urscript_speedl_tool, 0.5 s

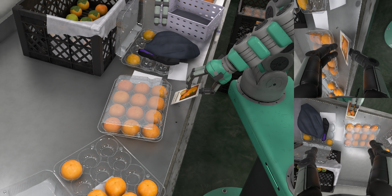R 72 531 956, 0 100 0, -7 0 -100, 126, tips 0 -75 146, 12 74 147, -12 74 147. L 209 790 877, -58 80 14, 76 59 -25, 22, tips 0 18 145, 12 -21 147, -12 -20 146. Camera 866, 4 70 72, 100 -5 0

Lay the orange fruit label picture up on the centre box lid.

speedl(in_tool([0.000, 0.000, 0.000, 0.00, 0.00, 0.00]), a=5) # right
rq_move(0) # right
set_thumb([0.000, 0.000, 0.000]) # right
set_index([0.000, 0.000, 0.000]) # right
set_middle([0.000, 0.000, 0.000]) # right
speedl(in_tool([-0.001, -0.001, -0.001, 0.01, -0.01, -0.02]), a=5) # left
rq_move(215) # left
set_thumb([0.000, 0.000, -0.001]) # left
set_index([0.000, 0.006, -0.003]) # left
set_middle([0.000, 0.006, 0.000]) # left
